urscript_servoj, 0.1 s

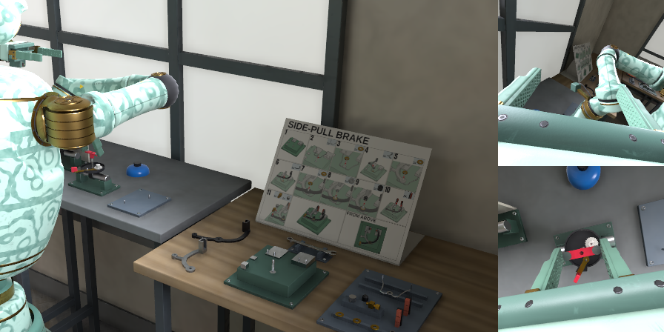R joints 100 14 -97 113 -147 110 75, 442 -17 960, 36 -6 -93, -19 -98 -1, 54. L joints 56 52 -24 120 -75 57 -39, 452 118 1223, 20 -98 -7, -97 -20 12, 110. Torso joints 306. Base. Camera -1049 -1130 1647, 86 35 -37, 39 -92 2
servoj([1.7408, 0.2529, -1.6935, 1.9780, -2.5725, 1.9214, 1.3120]) # right
rq_move(130) # right
servoj([0.9717, 0.9088, -0.4143, 2.0941, -1.3161, 1.0020, -0.6824]) # left
rq_move(0) # left
set_torso([0.306])
set_base([0.000, 0.000, 0.0000])

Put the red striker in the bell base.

servoj([1.7321, 0.2517, -1.6998, 1.9742, -2.5799, 1.9147, 1.3155]) # right
rq_move(154) # right
set_base([0.000, 0.000, 0.0001])
